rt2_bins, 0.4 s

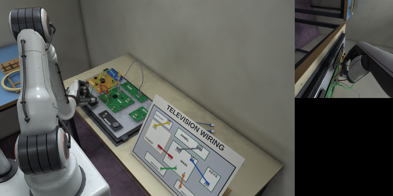R 428 454 65, 87 3 -50, -1 100 4, 0, tips 23 59 153, 27 74 156, 9 64 89, -14 60 80, -31 60 72. Base. Camera 9 -507 967, 47 58 -67, 78 -63 0

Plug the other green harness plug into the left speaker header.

0 129 129 127 131 127 127 255 128 128 128 128 128 128 128 128 128 128 129 128 128 128 128 128 128 128
